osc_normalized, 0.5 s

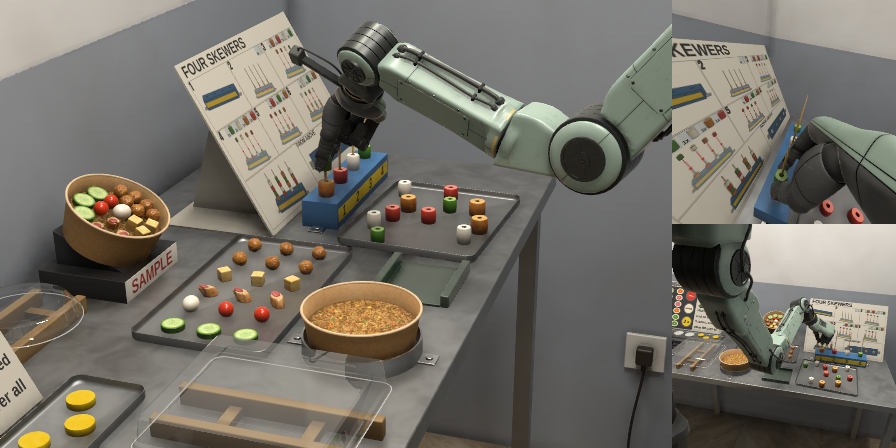R 784 152 109, 36 22 -91, 53 -85 0, 5, tips 20 39 148, 21 72 150, 8 54 75, -13 52 68. Base. Camera -542 1154 672, 73 -56 -38, -62 -79 -2

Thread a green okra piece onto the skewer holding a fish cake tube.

[-0.001, -0.002, -0.098, -0.003, 0.002, -0.016, 1.00, 0.000, 0.000, 0.000, 0.000, 0.000, 0.000, 0.000, 0.000, 0.000, 0.000, 0.000, 0.000, 0.000, 0.000, 0.000]
